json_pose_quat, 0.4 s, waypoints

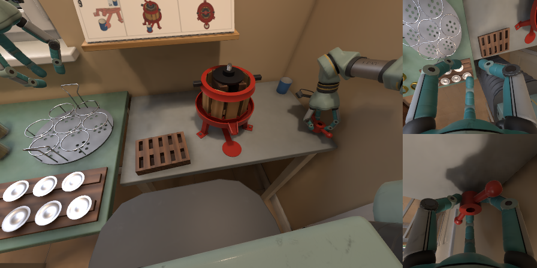R 434 -559 37, -31 -15 -94, -4 -98 17, 38, tips 0 -25 146, 24 13 146, -24 14 146. L 485 256 329, 6 -15 -99, 31 -94 16, 37, tips 0 27 146, 22 -13 146, -23 -13 146. Base. Head -11 51. Camera 101 -17 523, 61 -12 -78, -19 -98 0
{"right": {"position": [0.434, -0.559, 0.037], "rotation": [0.083, 0.984, -0.032, -0.153], "gripper": 0.038, "thumb": [0.000, -0.025, 0.146], "index": [0.024, 0.013, 0.146], "middle": [-0.024, 0.014, 0.146]}, "left": {"position": [0.485, 0.256, 0.329], "rotation": [0.079, 0.984, 0.160, 0.016], "gripper": 0.037, "thumb": [0.000, 0.027, 0.146], "index": [0.022, -0.013, 0.146], "middle": [-0.023, -0.013, 0.146]}, "base": [0.000, 0.000, 0.000], "head": [-0.195, 0.891]}

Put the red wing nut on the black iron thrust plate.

{"right": {"position": [0.449, -0.481, 0.137], "rotation": [0.040, 0.939, -0.293, -0.173], "gripper": 0.023, "thumb": [0.000, -0.006, 0.137], "index": [-0.002, 0.000, 0.132], "middle": [0.002, 0.000, 0.132]}, "left": {"rotation": [0.080, 0.984, 0.160, 0.017], "thumb": [0.000, 0.028, 0.147]}}
